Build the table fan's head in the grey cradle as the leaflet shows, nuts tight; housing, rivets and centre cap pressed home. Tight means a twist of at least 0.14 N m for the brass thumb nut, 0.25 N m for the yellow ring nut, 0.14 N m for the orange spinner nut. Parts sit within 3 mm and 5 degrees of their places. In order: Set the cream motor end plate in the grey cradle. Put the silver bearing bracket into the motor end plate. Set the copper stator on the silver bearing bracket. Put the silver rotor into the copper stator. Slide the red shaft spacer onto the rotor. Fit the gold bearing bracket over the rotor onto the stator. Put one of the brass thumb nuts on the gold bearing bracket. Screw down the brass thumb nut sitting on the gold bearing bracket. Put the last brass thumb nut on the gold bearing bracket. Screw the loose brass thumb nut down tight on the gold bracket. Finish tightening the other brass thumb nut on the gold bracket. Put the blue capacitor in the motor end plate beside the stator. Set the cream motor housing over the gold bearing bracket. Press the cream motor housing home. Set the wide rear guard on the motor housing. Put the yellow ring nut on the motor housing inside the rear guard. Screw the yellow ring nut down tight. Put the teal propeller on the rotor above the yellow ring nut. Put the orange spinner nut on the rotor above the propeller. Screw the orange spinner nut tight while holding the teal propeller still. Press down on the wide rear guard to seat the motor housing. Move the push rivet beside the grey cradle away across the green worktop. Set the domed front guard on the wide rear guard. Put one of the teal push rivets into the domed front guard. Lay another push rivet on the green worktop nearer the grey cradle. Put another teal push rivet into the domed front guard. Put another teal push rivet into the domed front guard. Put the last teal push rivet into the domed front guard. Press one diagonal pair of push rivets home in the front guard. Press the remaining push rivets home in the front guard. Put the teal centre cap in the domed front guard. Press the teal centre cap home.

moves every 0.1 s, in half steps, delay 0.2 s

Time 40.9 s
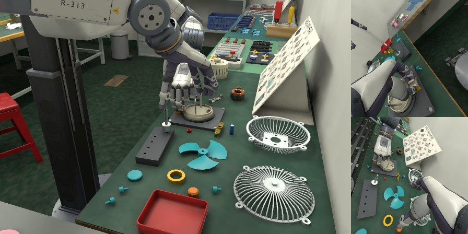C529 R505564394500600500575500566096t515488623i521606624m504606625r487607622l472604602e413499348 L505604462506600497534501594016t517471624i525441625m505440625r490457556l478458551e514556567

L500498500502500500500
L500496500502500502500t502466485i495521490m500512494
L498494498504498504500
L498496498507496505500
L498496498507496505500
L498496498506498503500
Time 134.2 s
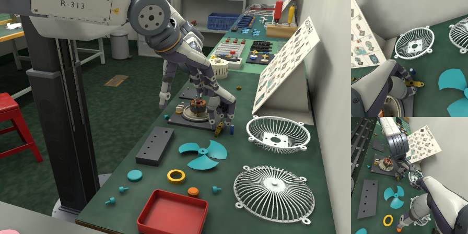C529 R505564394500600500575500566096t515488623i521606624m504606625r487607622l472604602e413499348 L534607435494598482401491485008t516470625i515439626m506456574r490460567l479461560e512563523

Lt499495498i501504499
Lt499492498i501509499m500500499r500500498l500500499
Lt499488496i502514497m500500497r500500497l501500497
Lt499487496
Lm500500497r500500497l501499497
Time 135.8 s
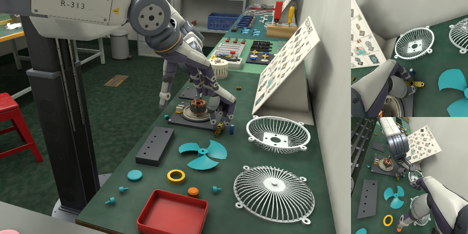C529 R505564394500600500575500566096t515488623i521606624m504606625r487607622l472604602e413499348 L534607435494598482401491485004t517468625i516442626m507456565r491459557l479460552e512563523

L486436517498500498500t501493498i501507497m500500501r500499500l500499500e517482512
L481418530498498496500t501494499i501506498m500501503r500500501l500500501e520482518
L474408539497498494500r500500502l501501502
L468408545499498494500t501492498i501508498e522480520
L465412552499498494500t501491497i501509497e537460525
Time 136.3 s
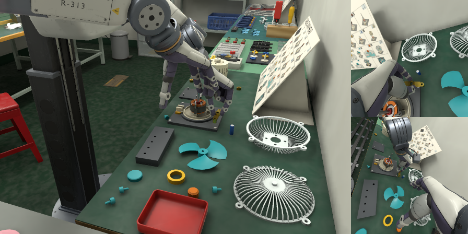C529 R505564394500600500575500566096t515488623i521606624m504606625r487607622l472604602e413499348 L531594438495598481401492485004t516468625i516441625m507455564r490458557l478458552e515560526

L462424558497498494500t501490497i502510497m500500499r500499499l500499499e549438529
L460450560497498492500t501490497i502511496r500499498e554424535
L462478558499498494500t501489497i502512496m500499498e546426534
L472498543500500496500l500500499e531446525
L484508526e514474517
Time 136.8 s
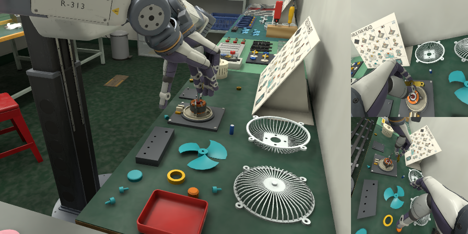C529 R505564394500600500575500566096t515488623i521606624m504606625r487607622l472604602e413499348 L522574451502598478401499483004t516467625i516441626m507456565r490458558l478459552e525548533

L493508511t501490497i502510497m500500499r500499499e505490508
Lt500493498i501507498m500501500r499500500
Lt500494499i501506499m500501502r500501501l501500501
Lm500501503r500501502l501501502
Li501507498m500500503r500501503
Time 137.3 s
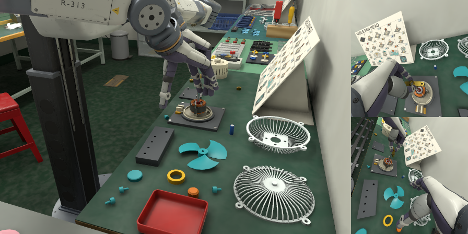C529 R505564394500600500575500566096t515488623i521606624m504606625r487607622l472604602e413499348 L518575458504597478401500483004t516467625i516441626m507455563r490457556l478459551e529541537

L500500500502500502500l500501502
L502502500504504502500e506486497
L502504498506506503500e512476499
L504504498507508505500e512472499
L502502498507508505500e510476499
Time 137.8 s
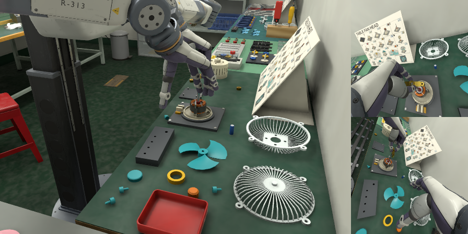C529 R505564394500600500575500566096t515488623i521606624m504606625r487607622l472604602e413499348 L518575458503598480401500484004t516468625i516441626m507456567r490458560l478460554e529540536

L502500500e508478499
L500502500e508480499
L500506502e506482499
L500508500e506484499
L500510500e506484499
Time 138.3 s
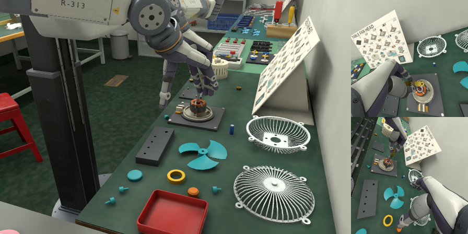C529 R505564394500600500575500566096t515488623i521606624m504606625r487607622l472604602e413499348 L519576458500599483401498489004t516468625i516441626m507456567r490458560l478460554e532534536

L500512500e504486498
L500512500e504486498
L500510500e502492498
L500512500e500500500
L500512500e500500500
